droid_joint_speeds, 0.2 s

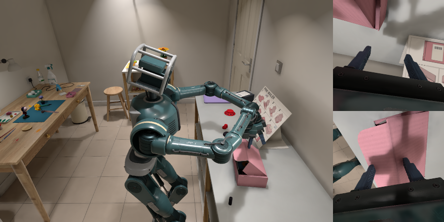R joints 86 7 -79 72 85 -99 -26, 502 7 171, -4 0 -100, 100 -1 -4, 66. L joints 91 27 -98 71 81 -62 -134, 645 139 128, 38 -11 -92, 4 99 -10, 80. Torso joints 382. Base. Camera 262 -968 935, -15 86 -49, 99 14 -5

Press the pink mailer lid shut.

[0.00, 0.00, 0.00, 0.00, 0.00, 0.00, 0.00, 0.40, -0.29, -0.73, 0.31, -1.19, 0.53, -0.11, -0.70, 0.28, 0.000, 0.000, 0.000, 0.00]
